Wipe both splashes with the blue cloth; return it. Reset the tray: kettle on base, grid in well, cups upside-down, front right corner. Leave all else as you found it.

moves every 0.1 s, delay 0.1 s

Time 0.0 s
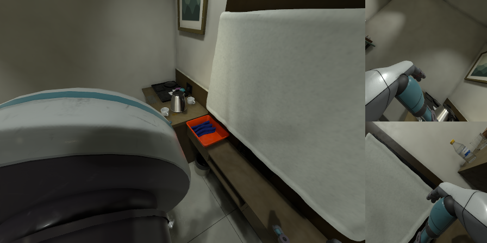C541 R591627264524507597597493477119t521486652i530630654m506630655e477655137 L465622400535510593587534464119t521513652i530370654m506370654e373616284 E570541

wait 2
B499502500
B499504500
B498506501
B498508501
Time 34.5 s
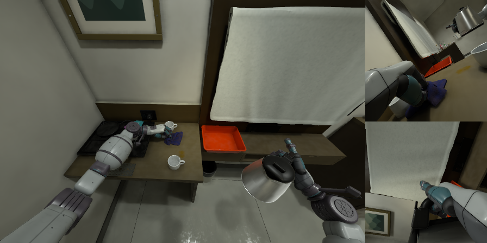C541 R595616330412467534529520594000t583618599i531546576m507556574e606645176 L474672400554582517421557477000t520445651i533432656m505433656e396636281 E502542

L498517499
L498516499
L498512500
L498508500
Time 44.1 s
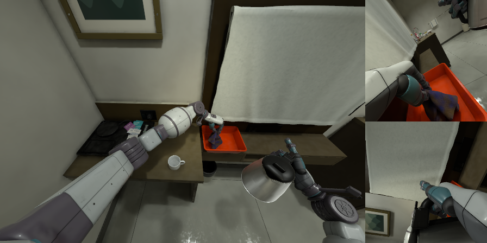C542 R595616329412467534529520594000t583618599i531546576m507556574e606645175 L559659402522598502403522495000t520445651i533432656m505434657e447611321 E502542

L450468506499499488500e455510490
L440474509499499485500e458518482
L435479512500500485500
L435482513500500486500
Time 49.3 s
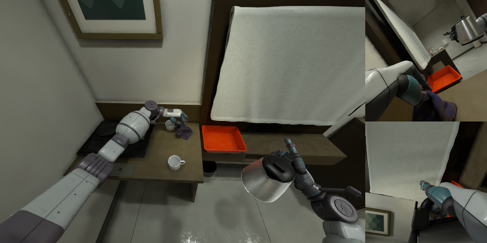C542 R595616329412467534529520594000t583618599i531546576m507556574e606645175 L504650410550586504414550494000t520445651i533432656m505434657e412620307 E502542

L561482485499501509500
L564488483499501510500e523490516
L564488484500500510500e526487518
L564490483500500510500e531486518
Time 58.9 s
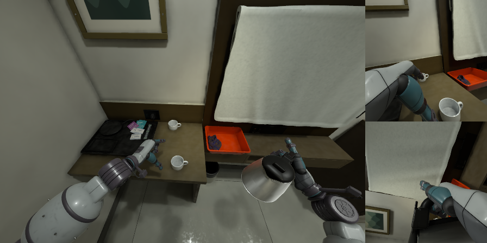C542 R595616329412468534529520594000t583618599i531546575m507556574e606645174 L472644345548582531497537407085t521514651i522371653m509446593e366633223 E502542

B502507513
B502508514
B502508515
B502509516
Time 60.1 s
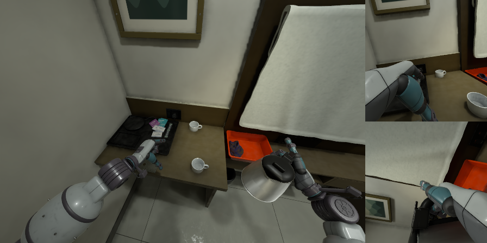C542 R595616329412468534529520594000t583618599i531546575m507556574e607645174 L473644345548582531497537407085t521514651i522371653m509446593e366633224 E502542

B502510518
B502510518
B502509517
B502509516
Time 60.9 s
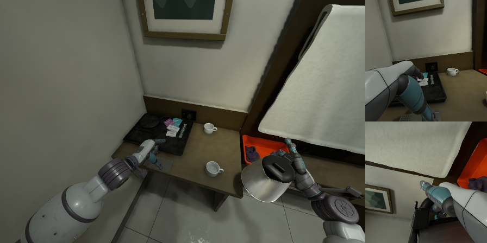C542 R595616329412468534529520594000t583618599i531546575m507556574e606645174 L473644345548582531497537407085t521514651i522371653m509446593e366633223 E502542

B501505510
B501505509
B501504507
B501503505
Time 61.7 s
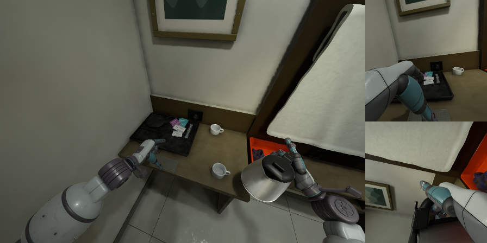C542 R595616329412468534529520594000t583618599i531546575m507556574e606645175 L473644345548582531497537407085t521514651i522371653m509446593e366633223 E502542

hold
hold
hold
hold
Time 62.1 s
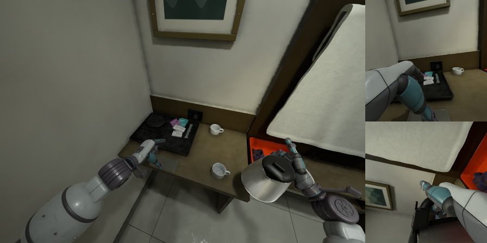C542 R595616329412468534529520594000t583618599i531546575m507556574e606645175 L473644345548582531497537407085t521514651i522371653m509446593e366633223 E502542

hold
hold
hold
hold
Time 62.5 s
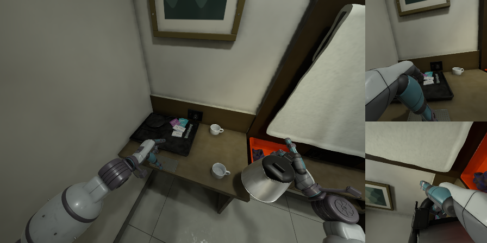C542 R595616329412468534529520594000t583618599i531546575m507556574e606645175 L473644345548582531497537407085t521514651i522371653m509446593e366633223 E502542

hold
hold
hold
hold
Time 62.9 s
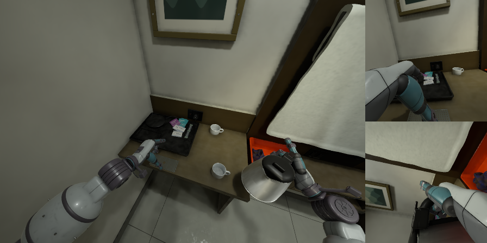C542 R595616329412468534529520594000t583618599i531546575m507556574e606645175 L473644345548582531497537407085t521514651i522371653m509446593e366633223 E502542

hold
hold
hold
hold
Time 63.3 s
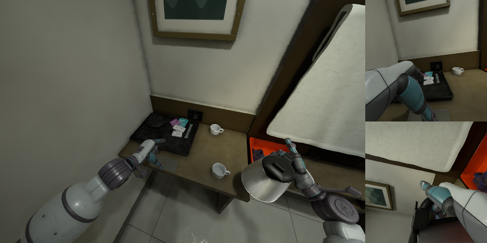C542 R595616329412468534529520594000t583618599i531546575m507556574e606645175 L473644345548582531497537407085t521514651i522371653m509446593e366633223 E502542

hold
B500500502
B500500512
B500500529
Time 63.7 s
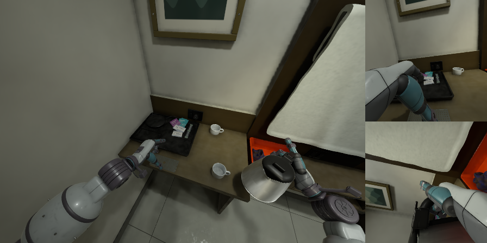C542 R595616329412468534529520594000t583618599i531546575m507556574e606645175 L473644345548582531497537407085t521514651i522371653m509446593e366633223 E502542

B500500547
B500500560
B500500565
B500500561
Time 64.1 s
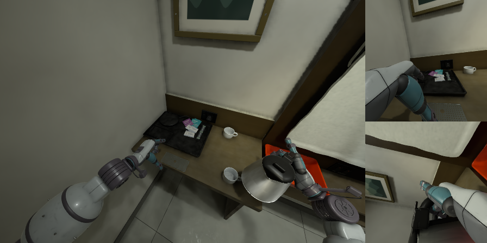C542 R595616329412468534529520594000t583618599i531546575m507556574e606644172 L472644345548582531497537407085t521514651i522371653m509446593e366633226 E502542

B500500549
B500500532
R500498499497500501500
hold
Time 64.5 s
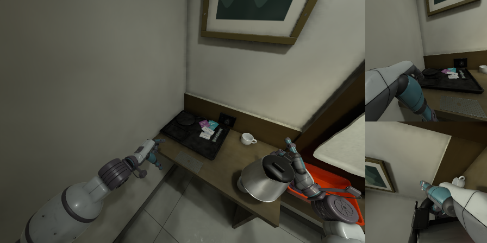C542 R595616329412468534529520594000t583618599i531546575m506556574e606645174 L473644345548582531497537407085t521514651i522371653m509446593e366633223 E502542

hold
hold
hold
hold
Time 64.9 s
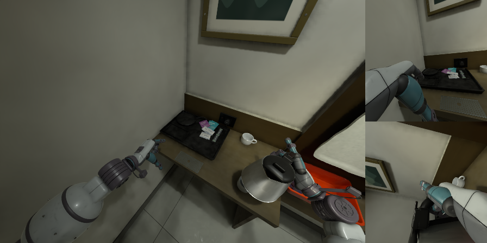C542 R595616329412468534529520594000t583618599i531546575m506556574e606645175 L472644345548582531497537407085t521514651i522371653m509446593e365633223 E502542

R491500514498507501500 Lt500494502i499502501
R483503528498515502500 Lt500490502i499505502
R477506535499522502500 Lt500488501i499508501
R477506535499525502500m501502496 Lt500489500i500509501
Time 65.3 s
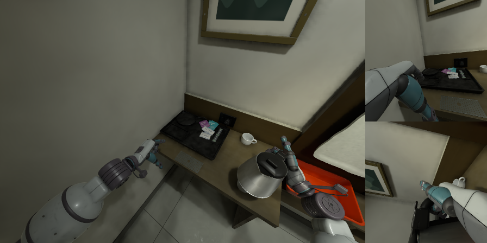C542 R591618337417466544540520590000t583618599i531546575m506556573e602647177 L472644345548582531497537407077t521508653i521375654m509446593e365633223 E502542

R478508533499526503500e465518512 Li500510500
R480506531499525503500e475514515 Li500510500
R479505532500526503500e510502517 Lt500499498i500510500
R479503533500526503500e525499525 Lt500495500i500510499
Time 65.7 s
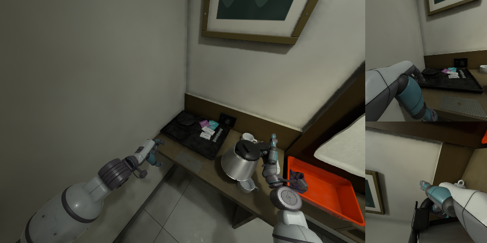C542 R584620351437463568566520572000t583618599i531546575m507555573e584657183 L473644345548582531497537407060t521498653i521388655m509446593e366633223 E502542

R476515542497531505500e509507542 Lt500492500i500511493
R467521555491534504500e515507555 Lt500491498i502511487
R461508558491528503500m500502496e491513569 Lt501490492i503509483
R462496557493520503500e482512574 Lt502489485i503508487
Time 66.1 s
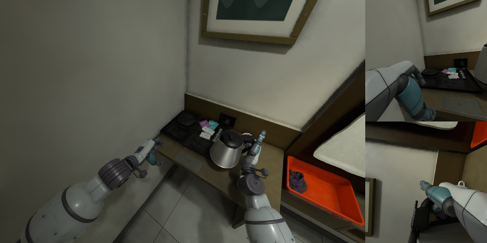C542 R576623368464462585587520545000t583618599i531546574m507555572e582660196 L472643345548582531497537407043t521488652i523404645m509446593e365634223 E502542

R464489555494513503500e496504575 Lt503490482i502508493
R465486554494508503500e506497576 Lt501492487i500504498
R467488554494506503500e500494572 Lt500495494i500503500
R466491555494504503500e497491571 Lt500497498
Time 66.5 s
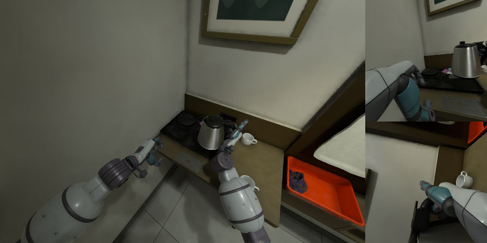C542 R563620390480466592593523529000t583618599i531546574m507555572e578663225 L473644345548582531497537407026t524476634i525412635m509446593e366633223 E502542

R465491555495504503500e493487570 Lt500498500
R465492554496504504500e492482570 Lt500498500i500501500
R465493554497504504500e496475573 Lt500499500
R467494554497505504500e491471572 Lt500497499i500503499m500500499
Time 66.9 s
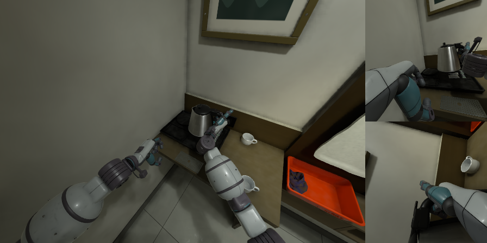C542 R550618412486469594594524522000t583618599i531546574m507555572e576657253 L473644345548582531497537407023t524473633i525413635m509446593e366634223 E502542

R468499554497505504500e473474563 Lt500499500i500500501m500500501
R467502551497505504500e456478552 Lt500498500i500501500m500501500
R471506543497505504500 Li500499500m500500501
R477509533497504504500
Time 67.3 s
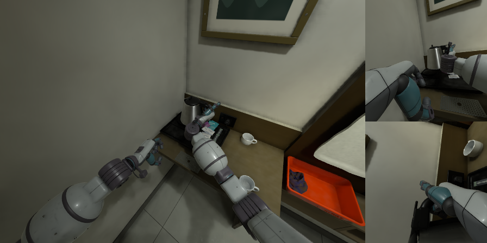C542 R537620433493469595596525515000t583618599i531546574m507555572e568647279 L473644345548582531497537407020t524471633i525414635m509446593e366634223 E502542

R483513526498503504500 Li500499500
R486515522498502504500
R487516519
R489514516
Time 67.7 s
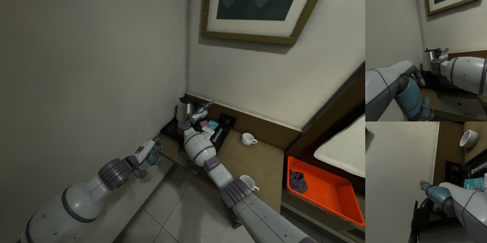C542 R531626444498469595596526510000t583618599i531546574m507555572e554640291 L473644345548582531497537407020t524470633i525414635m509446593e366633223 E502542

R493508509498500503500
hold
hold
hold
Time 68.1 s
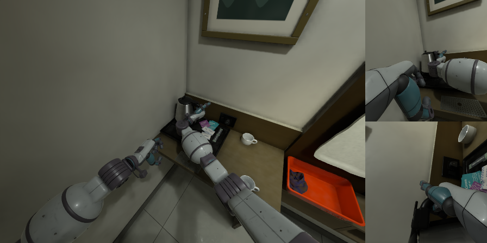C542 R529630448498470595596526510000t583618599i531546574m507555572e550637295 L473644345548582531497537407020t524470633i525413635m509446593e366633223 E502542

hold
R499498500
hold
L501499499
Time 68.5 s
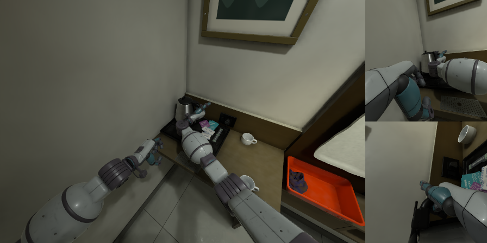C542 R529630448498470595596526510000t583618599i531546574m507555572e550637294 L473644345548582531497537407020t524470633i525413635m509446593e366633223 E502542

hold
hold
hold
R497503499501500506500
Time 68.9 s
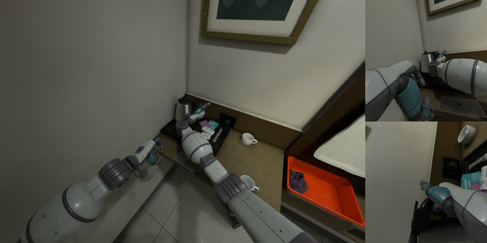C542 R529630448498470595596526510000t583618599i531546574m507555572e550637294 L473644345548582531497537407020t524470633i525413635m509446593e366634223 E502542

R495509497503500507500
R495511497503500507500
R499507499
R500504500
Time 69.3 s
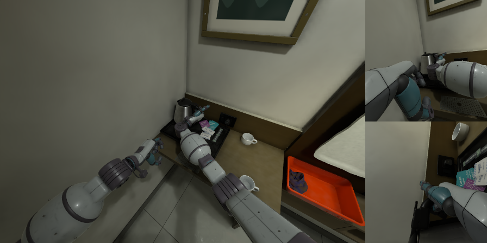C542 R527634447499466594595530511000t583618599i531546574m507555572e548637294 L473644345548582531497537407020t524470633i525413635m509446593e366634223 E502542

R500506500
R499508499
R499509499
hold
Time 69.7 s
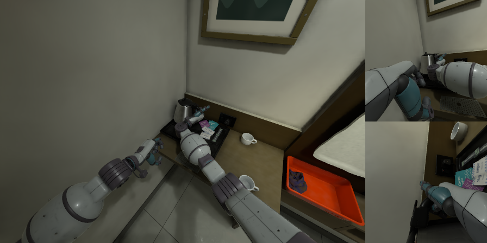C542 R528635448499467595595531511000t583618599i531547575m507555572e547637295 L473644345548582531497537407020t524470633i525413635m509446593e366634223 E502542

hold
hold
hold
R495500499501501499500e498496506
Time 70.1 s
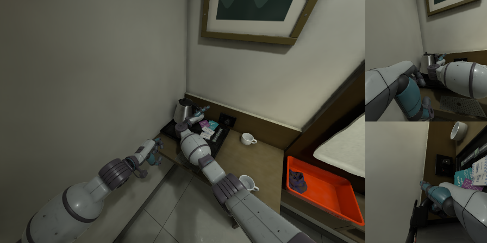C542 R528636448499468595594531511000t583618599i532547576m507555571e547637295 L473644345548582531497537407020t524470633i525413635m509446593e366634223 E502542

R492494500501501496500e498495507
R490490501500501495500e497495507
R492488502500501495500e497495506
R499489504500501496500e499495506
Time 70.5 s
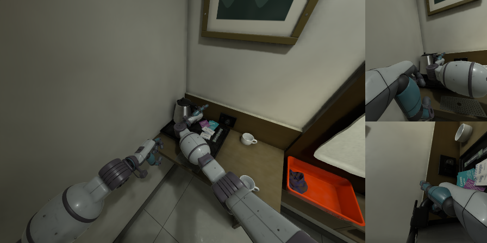C542 R525634448497470595596524510000t583618599i531547575m507555571e547636296 L473644345548582531497537407020t524470633i525413635m509446593e366634223 E502542

R508492506500500497500
R515499508499500500500
R518503508
R513506505m501502497
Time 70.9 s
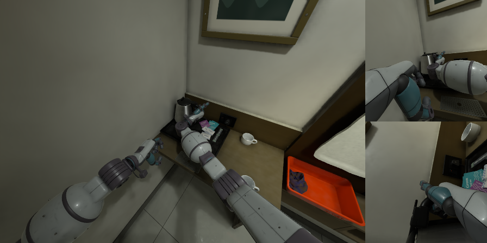C542 R528633451496470595598520510000t583618599i531546574m507554571e549634298 L473644345548582531497537407020t524470633i525413635m509446593e366634223 E502542

R507507502
R501507500
R500509500
R500511499
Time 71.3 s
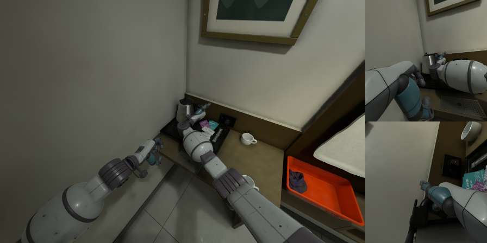C542 R531635453496471596597520510000t583618599i532547575m507554571e549633299 L473644345548582531497537407020t524470633i525413635m509446593e366634223 E502542

R499513499
hold
R498511499m500503496
hold
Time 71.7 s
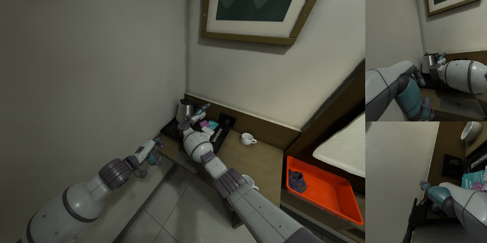C542 R531636453496472596597521510000t584618598i532548575m508554571e549634299 L473644345548582531497537407020t524470633i525413635m509446593e366634224 E502542

hold
hold
R497503499503501499500
R495498500503501498500
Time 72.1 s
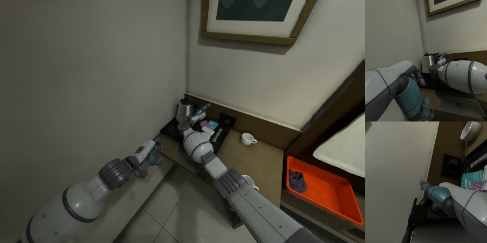C542 R531636453496472596597520510000t584618598i532548575m508554570e549634299 L473644345548582531497537407020t524470633i525413635m509446593e366634224 E502542

R496498505503501498500
R497501509503501498500m500503496
R499506509e492483517
R500508507e495485515
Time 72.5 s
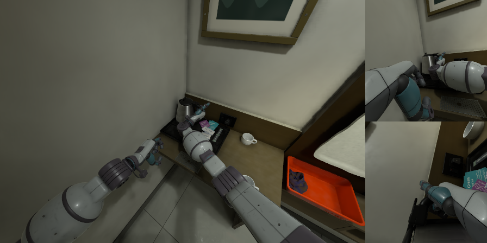C542 R530636454495469595598516511000t584618598i532547574m507554569e548632300 L473643345548582531497537407020t524470633i525413635m509446593e366634223 E502542

R501511504m500503497e497490510
R501515502e497494508
R501518502e496495507
R501520502i500502499e494495507
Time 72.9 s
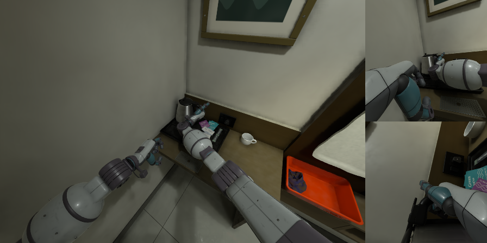C541 R530637457495470595598516510000t585617598i532547574m508554569e548628306 L473644346548582531497537407020t524470633i525413635m509446593e366634225 E502542

R501520501e492496506
Re491496505
hold
hold
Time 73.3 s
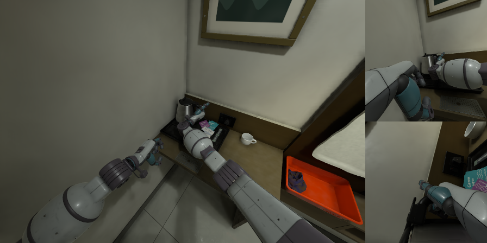C541 R530638457494472596598516510000t587616598i532547574m508553569e549628306 L473644346548582531497537407020t524470633i525413635m509446593e366634225 E502542

hold
R501511501
R502504500
R503499499
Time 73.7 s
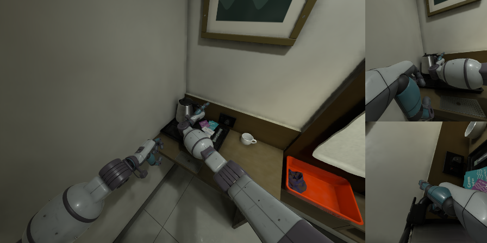C541 R530637457494473596598516511000t587616598i532547574m508553569e550628306 L473644346548582531497537407020t524470633i525413635m509446593e366634224 E502542

R504495499
R505494498m500503497
R505494497
R503495497
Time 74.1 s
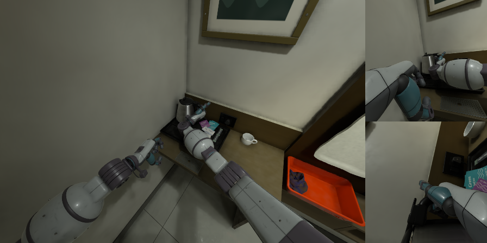C542 R531636455496469595598516510000t586616598i531547574m507553568e551628303 L473644345548582531497537407020t524470633i525413635m509446593e366634223 E502542

hold
Rt498501500
hold
hold
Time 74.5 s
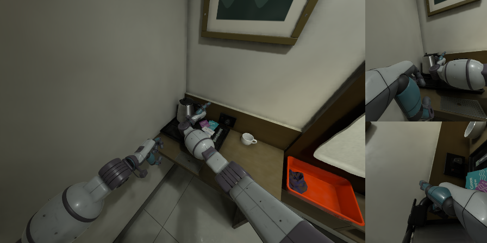C542 R532635454495468595598515510000t585617598i531547574m507553568e552629303 L473644345548582531497537407020t524470633i525413635m509446593e366634223 E502542

R500499502
R500499504
R500500504
R499503503
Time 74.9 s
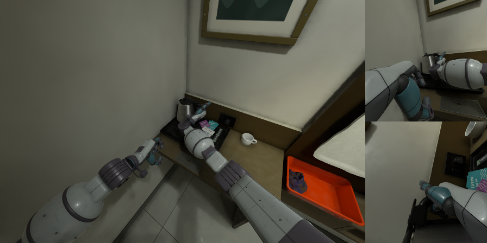C542 R532635456495468595598515510000t585617598i531547574m507553567e551628304 L473644345548582531497537407020t524470633i525413635m509446593e366634223 E502542

R499506501
R499507500
R499508500
R499507500
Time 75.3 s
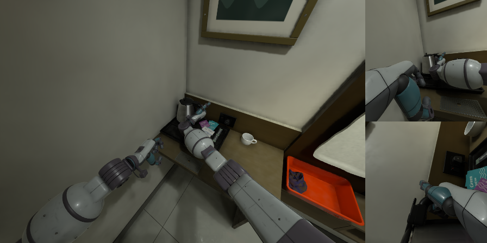C542 R532636456495468595598516511000t585617598i532547574m507553567e550627305 L473644345548582531497537407020t524470633i525413635m509446593e366634223 E502542

R499508500
hold
hold
R500506499503501500500i500501496m500502497
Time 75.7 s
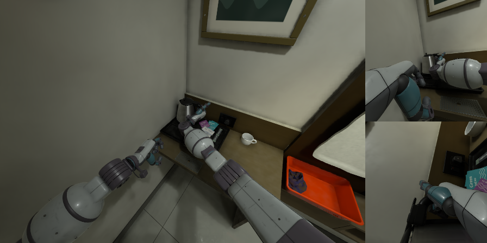C542 R532637457495469595598516511000t585617598i532547574m507553568e550627306 L473644346548582531497537407020t524470633i525413635m509446593e366634224 E502542

R500504498i500503512m500499514
R501504498i500519540m500511545
R501505497i501548553m500547567
Ri502549541m499549552
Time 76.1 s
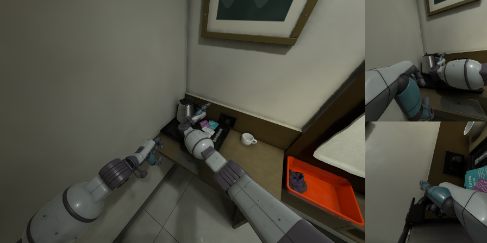C542 R532637456495468594598516511000t584617598i531554601m508554598e550628305 L473644345548582531497537407020t524470633i525413635m509446593e366634223 E502542

R501501498i501531515
R501501498i501514504m500516505
R501501497i500506501m500508501
R501500498
